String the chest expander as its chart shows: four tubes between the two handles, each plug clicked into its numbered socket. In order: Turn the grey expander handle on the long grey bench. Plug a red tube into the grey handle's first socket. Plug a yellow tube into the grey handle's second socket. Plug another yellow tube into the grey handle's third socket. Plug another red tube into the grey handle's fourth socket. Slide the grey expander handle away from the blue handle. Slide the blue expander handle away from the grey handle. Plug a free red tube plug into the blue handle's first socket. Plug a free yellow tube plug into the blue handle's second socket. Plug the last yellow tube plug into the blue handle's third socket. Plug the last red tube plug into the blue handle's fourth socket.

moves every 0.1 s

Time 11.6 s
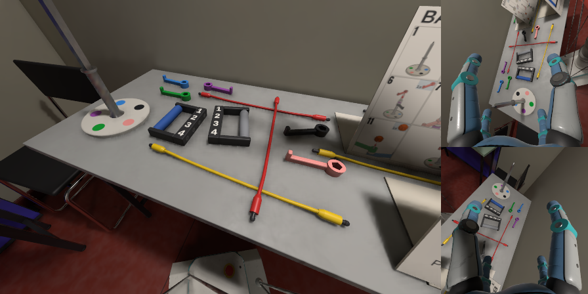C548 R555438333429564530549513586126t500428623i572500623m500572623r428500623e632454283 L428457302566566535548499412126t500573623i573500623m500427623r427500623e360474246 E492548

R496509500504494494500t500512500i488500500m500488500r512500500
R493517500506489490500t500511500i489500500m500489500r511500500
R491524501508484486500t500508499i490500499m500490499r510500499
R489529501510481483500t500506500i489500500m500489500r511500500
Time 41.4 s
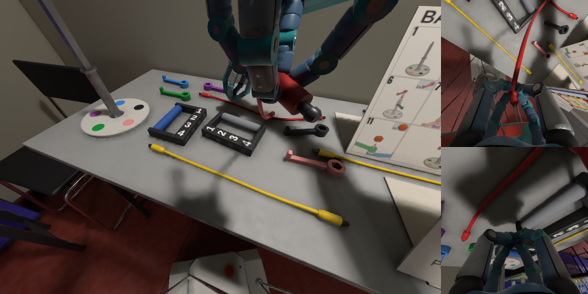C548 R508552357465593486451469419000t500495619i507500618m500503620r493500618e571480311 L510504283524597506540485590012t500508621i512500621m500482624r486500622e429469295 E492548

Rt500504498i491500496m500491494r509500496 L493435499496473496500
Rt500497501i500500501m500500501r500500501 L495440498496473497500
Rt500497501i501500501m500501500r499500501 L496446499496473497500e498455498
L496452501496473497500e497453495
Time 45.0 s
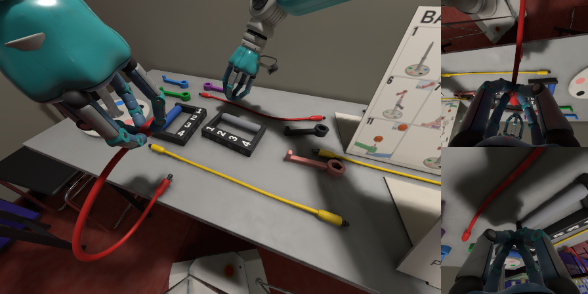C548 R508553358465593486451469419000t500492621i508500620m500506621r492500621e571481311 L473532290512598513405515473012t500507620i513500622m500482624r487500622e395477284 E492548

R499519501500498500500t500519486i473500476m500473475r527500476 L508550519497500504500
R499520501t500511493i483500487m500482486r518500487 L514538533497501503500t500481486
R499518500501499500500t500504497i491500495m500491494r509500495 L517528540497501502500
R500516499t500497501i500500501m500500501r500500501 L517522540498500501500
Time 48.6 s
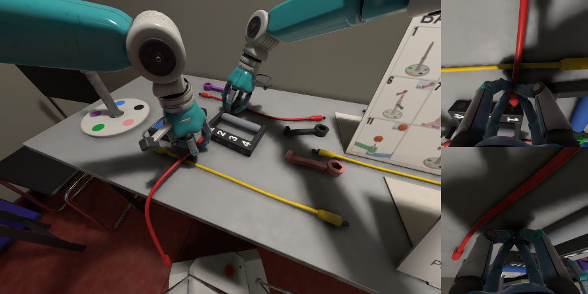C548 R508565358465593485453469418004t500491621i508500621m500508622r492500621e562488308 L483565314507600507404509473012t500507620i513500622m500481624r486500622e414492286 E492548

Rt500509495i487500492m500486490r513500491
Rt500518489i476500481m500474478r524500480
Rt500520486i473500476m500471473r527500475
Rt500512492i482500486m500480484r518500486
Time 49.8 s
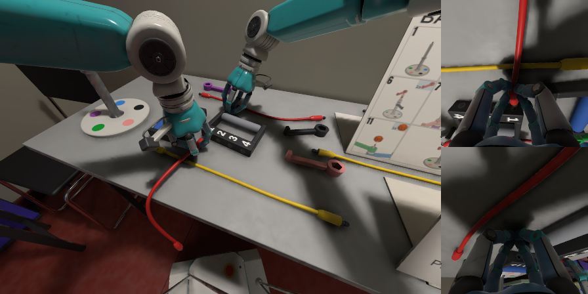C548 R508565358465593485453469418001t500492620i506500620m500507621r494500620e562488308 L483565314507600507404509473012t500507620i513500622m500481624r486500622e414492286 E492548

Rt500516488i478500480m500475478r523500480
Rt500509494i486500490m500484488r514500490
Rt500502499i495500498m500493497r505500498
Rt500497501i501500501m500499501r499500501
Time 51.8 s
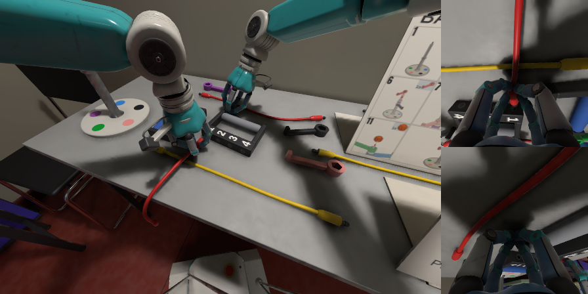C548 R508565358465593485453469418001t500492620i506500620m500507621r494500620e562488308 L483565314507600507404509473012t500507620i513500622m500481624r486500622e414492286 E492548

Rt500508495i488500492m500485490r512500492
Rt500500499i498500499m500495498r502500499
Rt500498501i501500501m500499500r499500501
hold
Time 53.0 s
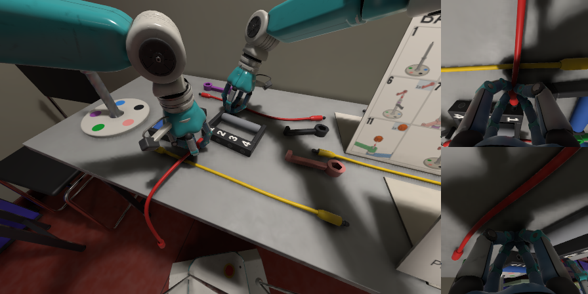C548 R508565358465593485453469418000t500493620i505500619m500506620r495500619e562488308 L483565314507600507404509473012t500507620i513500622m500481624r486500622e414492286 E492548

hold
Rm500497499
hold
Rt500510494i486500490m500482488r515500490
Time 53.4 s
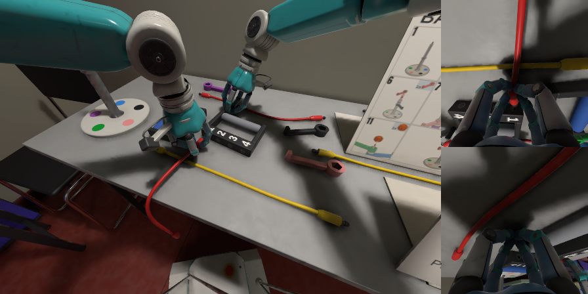C548 R508565358465593485453469418005t500490621i507500621m500508623r493500621e562488308 L483565314507600507404509473012t500507620i513500622m500481624r486500622e414492286 E492548

Rt500519486i475500477m500471474r526500477
Rt500522483i472500473m500468469r528500472
Rt500514490i480500484m500476480r520500483
Rt500507496i488500492m500485490r512500492
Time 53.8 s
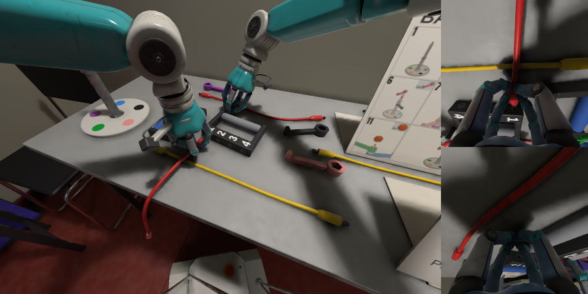C548 R508565358465593485453469418000t500493619i505500619m500506620r495500619e562488308 L483565314507600507404509473012t500507620i513500622m500481624r486500622e414492286 E492548

Rt500500499i497500498m500494497r503500498
Rt500497501i501500501m500498500r499500501
Ri501500501
hold
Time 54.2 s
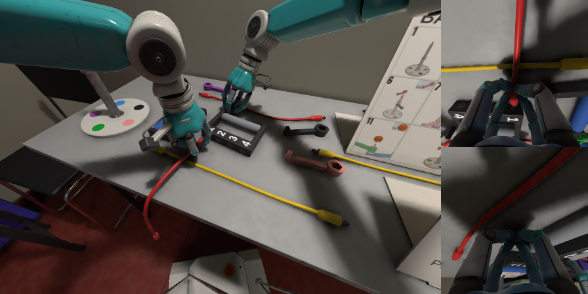C548 R508565358465593485453469418005t500490621i507500620m500508622r493500620e562488308 L483565314507600507404509473012t500507620i513500622m500481624r486500622e414492286 E492548

hold
Rt500511494i486500490m500482487r514500490
Rt500520487i475500479m500471475r525500478
Rt500522484i472500474m500468469r528500473
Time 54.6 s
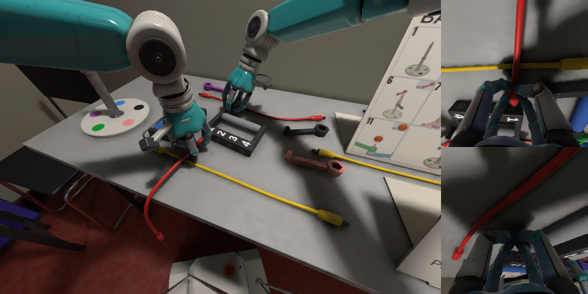C548 R508565358465593485453469418000t500493620i505500619m500506621r495500619e562488308 L483565314507600507404509473012t500507620i513500622m500481624r486500622e414492286 E492548

Rt500514491i480500484m500476481r520500484 L500500499
Rt500507495i488500492m500484490r512500492 L500502499
Rt500501500i497500499m500494498r503500499 L500504499
Rt500498501i501500501m500499500r499500501 L500504500
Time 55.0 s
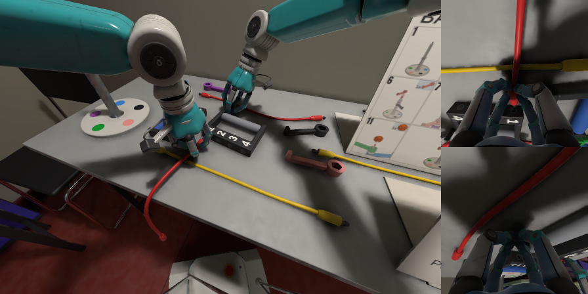C548 R508565358465593485453469418001t500492620i506500619m500507621r494500619e562488308 L483566314507600507404509473012t500507620i513500622m500481624r486500622e414493286 E492548

Rt500498501i501500501 L500504500
L500498499
Rm500496498r501500500 L500498499
Rt500501499i499500500
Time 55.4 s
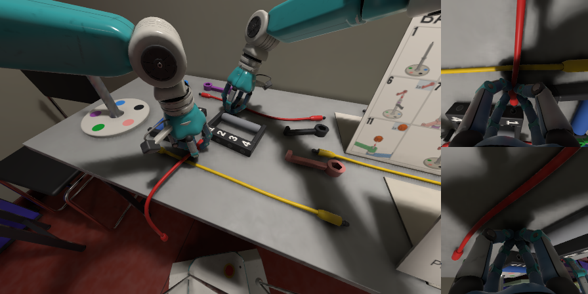C548 R508565358465593485453469418005t500490621i507500620m500508622r493500620e562488308 L483566314507599507404509473012t500507620i513500622m500482624r486500622e414493286 E492548

hold
hold
hold
Rt500505498i494500497m500491495r506500497
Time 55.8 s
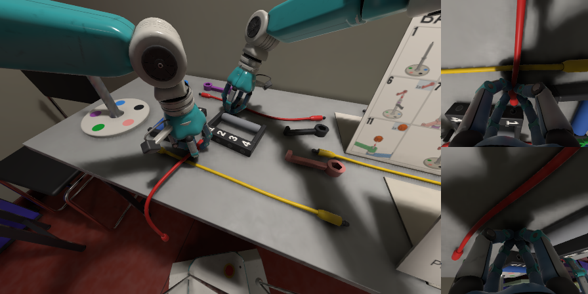C548 R508565358465593485453469418005t500490621i507500620m500508622r493500620e562488308 L483566314507600507404509473012t500507620i513500622m500482624r486500622e415493286 E492548

Rt500514492i482500487m500478484r518500487
Rt500518489i477500481m500473478r523500481
Rt500510494i486500490m500482488r514500490
Rt500502499i496500498m500492496r504500498
Rt500498501i501500501m500498500r499500501
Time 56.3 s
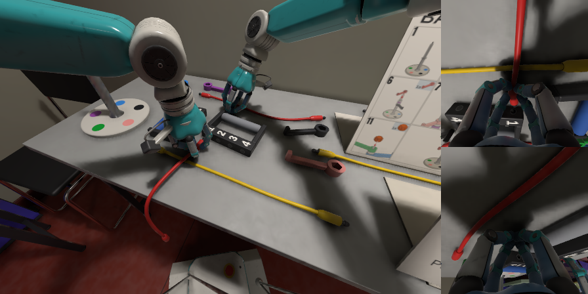C548 R508565358465593485453469418002t500492621i506500620m500507622r494500620e562488308 L483566314507600507404509473012t500507620i513500622m500482624r486500622e415493286 E492548

hold
hold
Rt500501499m500496498
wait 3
L500498500500502501500
R499498499t500502500 L500496501501505502500
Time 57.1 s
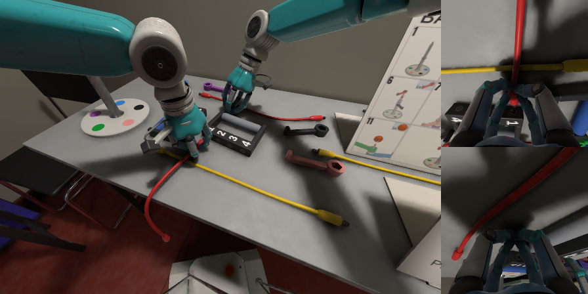C548 R508565358465593485453469418005t500490621i507500620m500508623r493500620e562488308 L483566314507600507404508474012t500507620i513500622m500482624r486500622e415493286 E492548

R499498498m500495498 L500495501501506502500
Rr502500500 L500495502
R499499498t500502499i498500500 L500496502
L501497503
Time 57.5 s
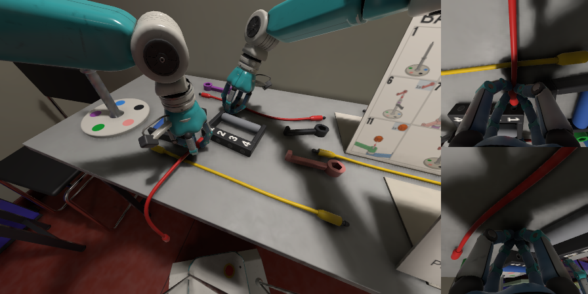C548 R507565358465593485452469418004t500491622i507500621m500508623r493500621e563488308 L483565315505600507402507479012t500507620i513500622m500482624r486500622e415491287 E492548

L502498503
R499499499t500502499 L503499503
R498499498 L502499503
R498498498 L502498503
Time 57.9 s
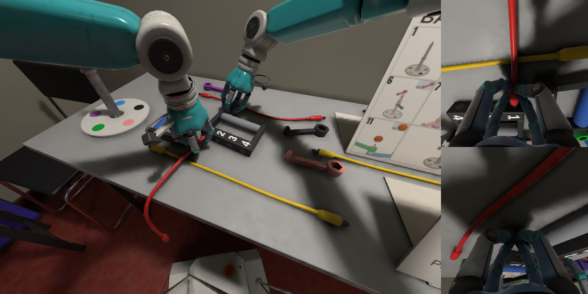C548 R507565357465593485453469418004t500491622i507500621m500508623r493500621e562488308 L484565317505600507402507479012t500507620i513500621m500482624r486500622e417491287 E492548

R499498497t500503499i498500499r502500499 L503498503
R499498496 L503499503
R498499495 L503499503
R498499495 L502499503
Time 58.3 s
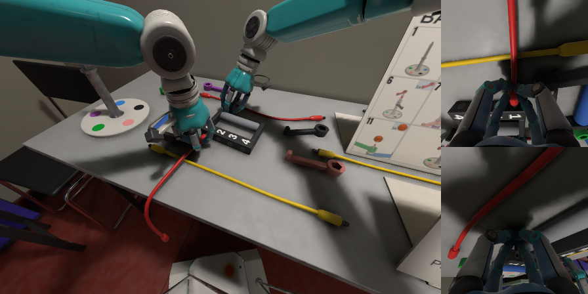C548 R506565357465593486452469418003t500491622i507500621m500507623r493500621e564488309 L485565318505600507402507479012t500507620i513500622m500482624r486500622e418491288 E492548

R497499494 L503499504
R496500493t500503499i498500499r502500499 L503498504
R496500492 L503498504
R495500491 L504498505
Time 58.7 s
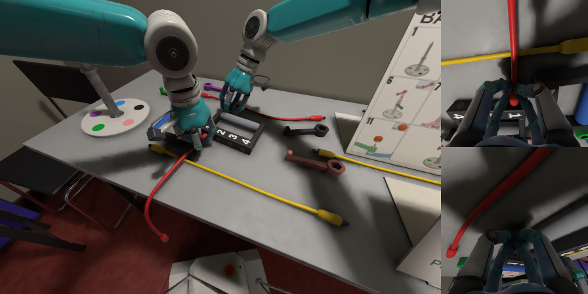C548 R506564355465593486452470418000t500491622i509500622m500502620r491500622e566488309 L485565319505600507402506479012t500507620i513500622m500482624r486500622e419491288 E492548

R496501492i496500498r504500498 L504498506
R496501492m500504502 L504498506
R494501490m500505502 L504498507
R493501488 L504498508
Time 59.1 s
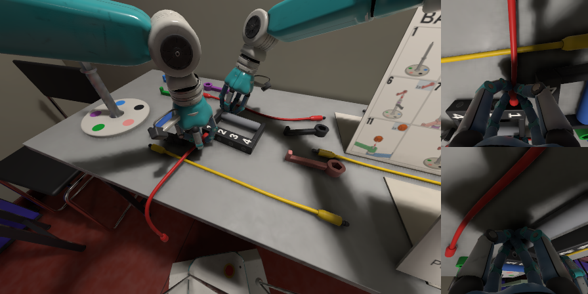C548 R506564355466593487451470418000t500491623i510500623m500499619r490500623e567487309 L486565320505600506402506479012t500507620i513500622m500482624r487500622e420491288 E492548

R492502487t500503498 L505498508
R492502487 L504497508
R492502486 L504497509
Rm500506503
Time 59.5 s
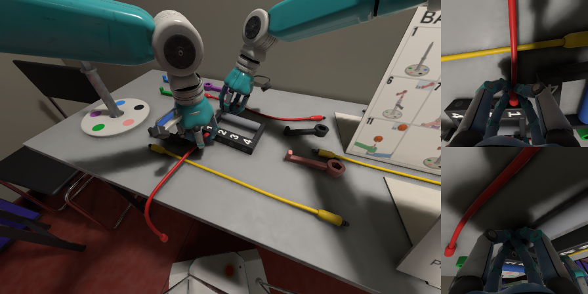C548 R506564354466593488451471418000t500490622i510500623m500499618r490500623e568487309 L486565320505600505402506480012t500507621i513500622m500482624r487500622e421491288 E492548

Rt500503499
hold
Rr506500497
hold
Ri495500497
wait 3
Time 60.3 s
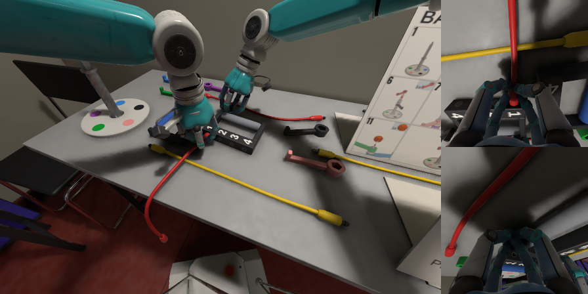C548 R506564354466593488450472418000t500490623i510500622m500499618r490500623e569487309 L486565320505600505402506480012t500507621i513500622m500482624r487500622e421491288 E492548

Rr507500497
hold
hold
Rt500502498
hold
Ri494500497
hold
Rr508500496
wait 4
Rr509500496
hold
hold
hold
R491502487
hold
R493501490 L503497507t500484489i473500481m500534477r529500479
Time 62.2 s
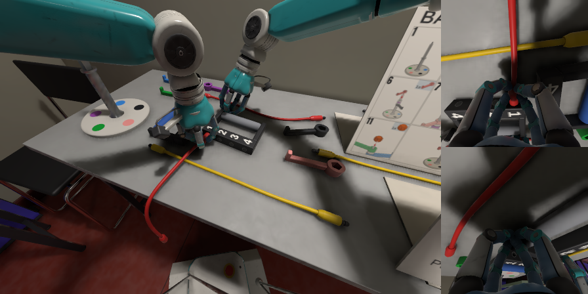C548 R506564354466593488450471418000t500490622i510500622m500499618r490500623e569487309 L487565320505600505402506480012t500507621i513500622m500482624r487500622e421491288 E492548

R497501496r510500496 L502498504501500500500t500487491i476500484m500531481r525500483
R501500502i493500497 L500498502500500500500t500488492i478500486m500529483r524500485
R505499507 L499499498t500495497i486500493m500521490r515500492
R507499509 L498499496t500509501i502500499m500503497r499500498
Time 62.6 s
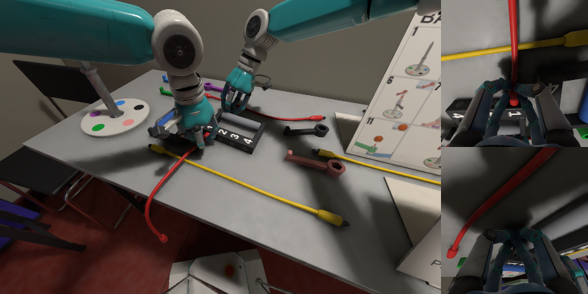C548 R507564356465593485452469418000t500490622i510500623m500501618r491500623e566488309 L487565320505600506402506480013t500508621i514500623m500482624r486500623e421491288 E492548

R505498506 L498499496t500517502i511500501m500494499r489500500
Lt500518502i511500500m500493499r488500500
Rt500502500 Li511500501m500492500r489500501
Lt500504500i505500500m500496500r494500500
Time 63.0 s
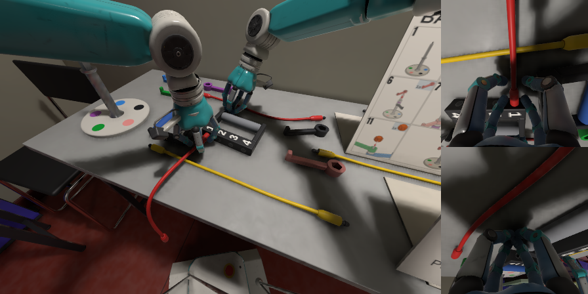C548 R508564357465593485453469418000t500491622i509500623m500502619r491500623e564488309 L486565319505600506402506480038t500526623i525500623m500475623r474500623e420491288 E492548

Rt500503499 Li501500500m500499500r499500500
R500494499 L500493499t500499500i499500500r501500500
R500485499 L500482498t500499500
R500475499i494500497 L502472495501501500500t500504500i504500500m500496500r496500500
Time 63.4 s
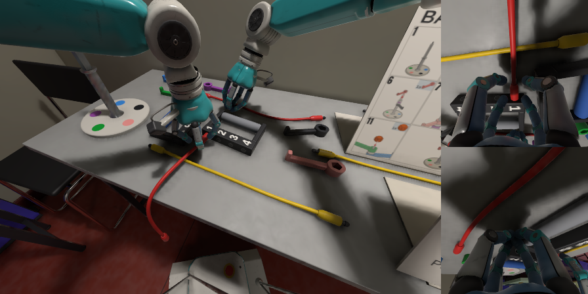C548 R508560357465593485453469417000t500491622i509500623m500503619r491500623e566487309 L486560319505600506402506480037t500525623i525500623m500475623r474500623e420490288 E492548

R500467497e518478507 L507468490502504500500
R500464495505501498500t500503499 L514471486504510499500
R499468491512502496500 L523480481507517498500
R498472487518503495500 L529487477509522497500
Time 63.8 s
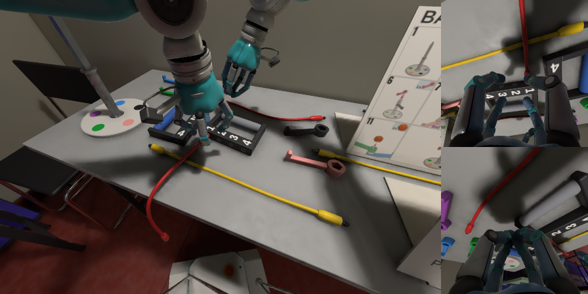C548 R508547355469595498450482416000t500492622i509500622m500504620r491500623e576476312 L494550313509599512400509499045t500530623i529500623m500471623r470500623e419485290 E492548

R497470483521504494500 L534491473511526496500
R496466479522504493500r508500496 L538492471511529496500e517495504
R496464478518503495500 L541496469504530500500
R496464479513503496500 L542500469497530505500
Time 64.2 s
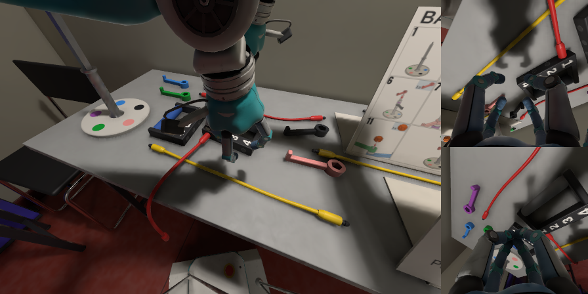C548 R506533348477594527445511417000t500492622i509500622m500504620r492500623e583459313 L510548301518597515410510542045t500530623i530500623m500471623r470500623e428483292 E492548

R498472484508502497500 L541503472494528507500
R498480489505501498500 L536504475494526506500
R499490494502501499500r507500496 L527504480495519505500
L518502486496513503500
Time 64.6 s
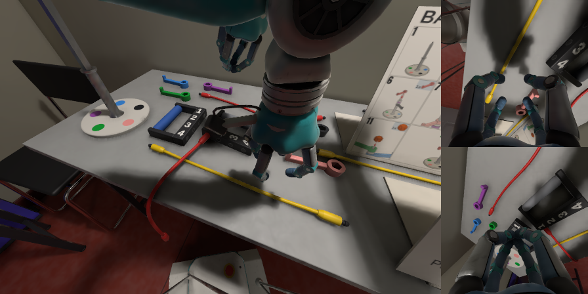C548 R506526344481592533444518419000t500492622i509500622m500505621r492500623e583452313 L524550291513599502428508569045t500530623i530500623m500471623r470500623e445482291 E492548

L509501493
Rm500499500 L503499498500502500500
L500499499
L500499499500500500500
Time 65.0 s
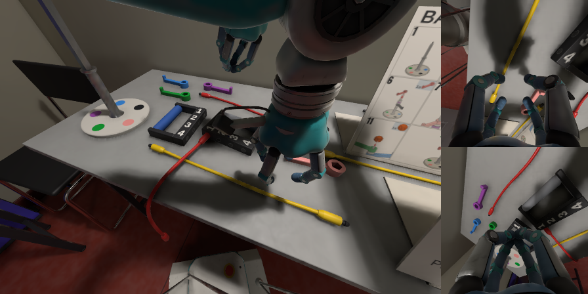C548 R506526344481592533444517419000t500492622i508500622m500506621r492500623e583452313 L525550290512599500430508571045t500530623i530500623m500471623r470500623e448482290 E492548

B500500499
B500500492
Rm500498499r506500496 B500500477
B500500460
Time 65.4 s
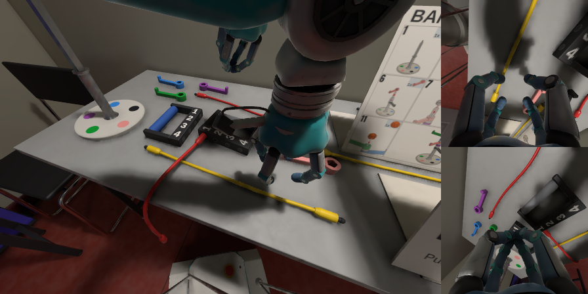C548 R506526344481592533444517419001t500492622i508500622m500506622r492500623e583452312 L525550290513599500430509571045t500530623i530500623m500471623r470500623e448482290 E492548

R502498498 B500498447
B500497439
B500495433
R501499500 L501499499 B500493431
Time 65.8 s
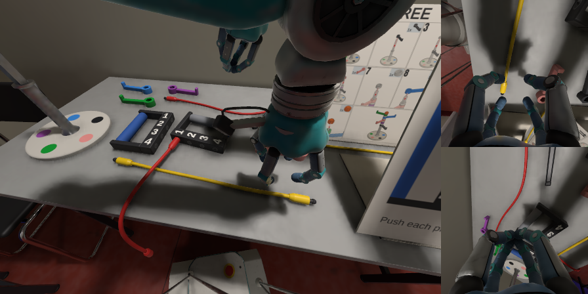C548 R506526344481592533444517419001t500493622i508500622m500506622r492500622e581452315 L525550290512599500430509571045t500530623i530500623m500471623r470500623e447483289 E492548

B500490435
B500488443
B500485455
R499498500 B499483471
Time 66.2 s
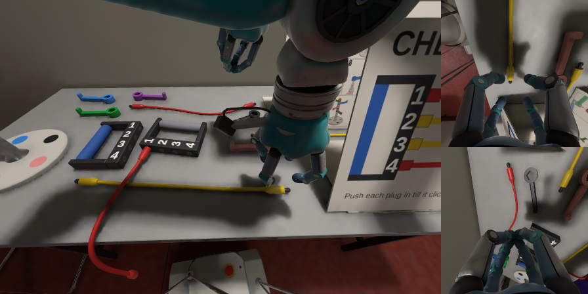C548 R506526344481592533444517419001t500493622i508500622m500506622r492500622e583452313 L526551290512599500430509571045t500530623i530500623m500471623r470500623e448483290 E492548

B498482488
L499498500
R499498498
hold
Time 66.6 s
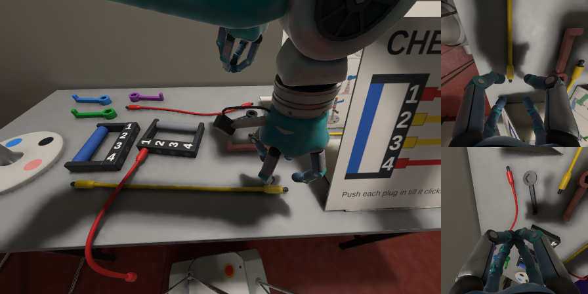C548 R506526344481592533444517419001t500493622i508500622m500506622r492500622e583452313 L525550290512599500430509571045t500530623i530500623m500471623r470500623e448482291 E492548

hold
hold
hold
B500500500
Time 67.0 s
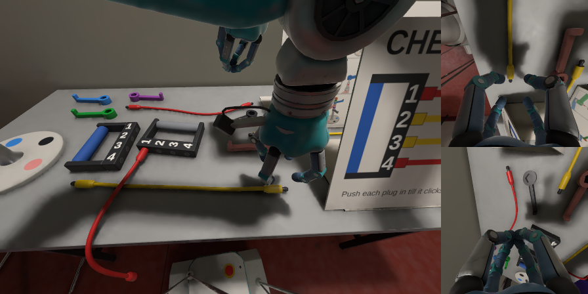C548 R506526344481592533444517419001t500493622i508500622m500506622r492500622e583452313 L525550290512599500430509571045t500530623i530500623m500471623r470500623e448482290 E492548

hold
L502499497
Rr505500497 L505499491500501500500
L506499490
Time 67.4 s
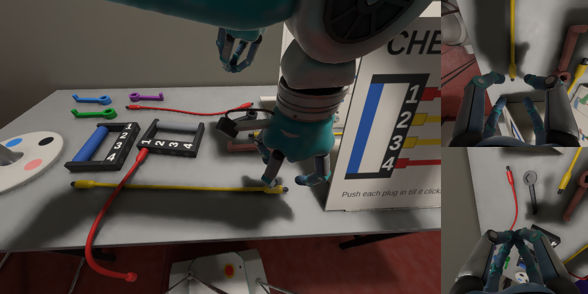C548 R506526344481592533444517419001t500493622i508500622m500506622r492500622e583452313 L527550288513599500431509572045t500530623i530500623m500471623r470500623e449483290 E492548

L503499495
hold
hold
hold
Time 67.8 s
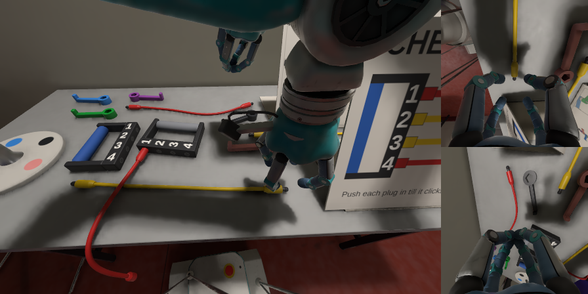C548 R506526344481592533444517419001t500493622i508500622m500506622r492500622e583452313 L527550288512599500431509572045t500530623i530500623m500471623r470500623e450483290 E492548

Ri494500497
hold
hold
hold
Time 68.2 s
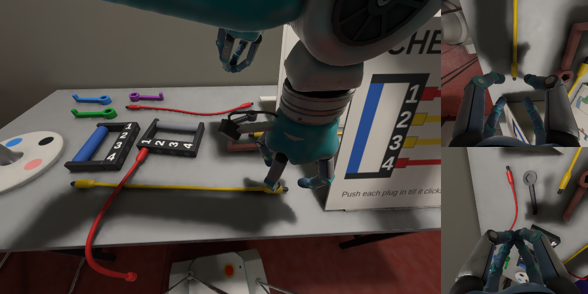C548 R506526344481592533444517419001t500493622i508500622m500507622r492500622e583452313 L527550288513599500431509572045t500530623i530500623m500471623r470500623e450483290 E492548

hold
L496507500
L492516500500501500500
L491521500
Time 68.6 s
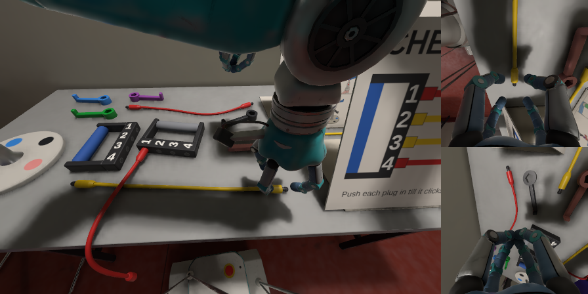C548 R506526344481592533444517419001t500493622i508500622m500507622r492500622e583452313 L525555288512599500431509572045t500530623i530500623m500471623r470500623e449485290 E492548

L492521501
L494519501
L496515500
L498513499
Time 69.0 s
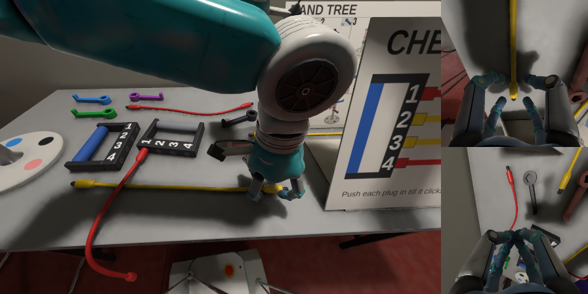C548 R506526344481592533444517419001t500493622i508500622m500507622r492500622e583452313 L523563288513599500431509572045t500530623i530500623m500471623r470500623e447489288 E492548

L500511499
L501506500t500496499i494500499m500505499r505500499
L500501500t500497500i497500500m500503500r503500500
Lt500496500i496500500m500504500r504500500
